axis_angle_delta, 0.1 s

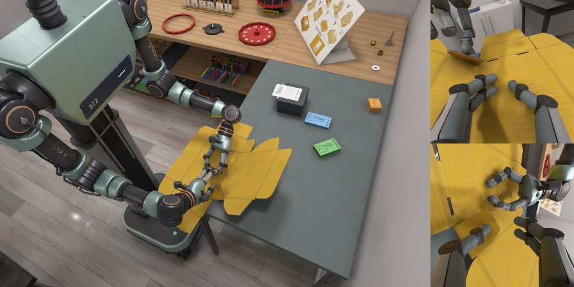R 428 -15 908, 12 82 -56, -4 57 82, 40, tips 0 -29 145, 12 28 147, -12 28 147. L 380 48 841, -5 -86 -52, -95 20 -24, 17, tips 0 18 145, 12 -16 146, -12 -15 146. Base. Camera 718 -388 1764, -33 49 -81, 90 42 -11

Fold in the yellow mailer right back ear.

right position: -0.5 -3.5 0.1; rotation: 0.21 0.88 -0.43 3.5; gripper: 3.9; thumb: 0.0 0.1 0.0; index: 0.0 0.0 0.0; middle: 0.0 -0.1 0.0
left position: 0.3 -0.1 -1.3; rotation: 0.70 0.69 0.20 1.6; gripper: 3.2; thumb: 0.0 0.1 0.0; index: 0.0 0.0 0.0; middle: 0.0 -2.7 0.6
base: 0.0 0.0 0.0
